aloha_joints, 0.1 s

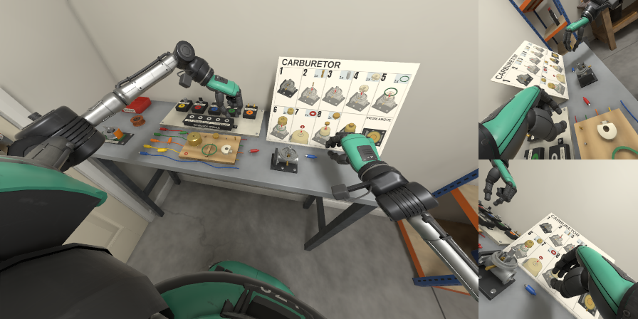R joints 15 44 -31 125 4 -33 40, 523 -97 106, 60 27 -75, 68 32 66, 7, tips 15 36 124, 21 58 125, 4 58 125, -12 59 122, -28 61 110. L joints 66 55 -51 83 104 -72 -50, 553 238 136, 4 -11 -99, -37 92 -12, 6, tips 15 -31 124, 15 -61 125, 6 -44 75, -10 -40 66, -22 -39 59. Torso joints 277. Base. Head 21 45. Camera 114 30 467, 59 26 -77, 36 -93 -3
[1.147, 0.960, -0.888, 1.447, 1.821, -1.260, -0.870, 0.07, 0.015, -0.031, 0.124, 0.015, -0.061, 0.125, 0.006, -0.044, 0.075, -0.010, -0.040, 0.066, -0.022, -0.039, 0.059, 0.270, 0.775, -0.537, 2.174, 0.063, -0.571, 0.700, 0.07, 0.015, 0.036, 0.124, 0.021, 0.058, 0.125, 0.004, 0.058, 0.125, -0.012, 0.059, 0.122, -0.028, 0.061, 0.110, 0.277, 0.000, 0.000, 0.000, 0.375, 0.790]

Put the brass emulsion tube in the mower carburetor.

[1.120, 0.942, -0.919, 1.392, 1.847, -1.233, -0.976, 0.09, 0.015, -0.030, 0.124, 0.015, -0.063, 0.125, 0.006, -0.044, 0.075, -0.010, -0.040, 0.065, -0.021, -0.039, 0.060, 0.270, 0.775, -0.536, 2.176, 0.064, -0.572, 0.700, 0.08, 0.015, 0.036, 0.125, 0.021, 0.058, 0.125, 0.004, 0.058, 0.125, -0.012, 0.059, 0.122, -0.028, 0.061, 0.110, 0.276, 0.000, 0.000, 0.000, 0.374, 0.790]
